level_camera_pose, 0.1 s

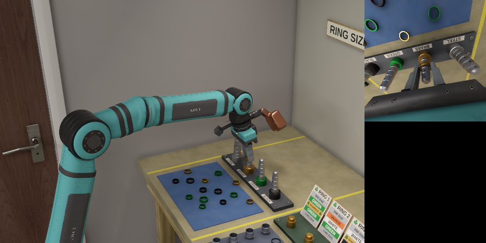R 195 922 1649, 19 98 7, -36 0 93, 28. Camera 999, -2 43 90, 100 4 0
R549731662519598507464500593028

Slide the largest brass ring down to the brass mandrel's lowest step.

R549737662519598507464500593018
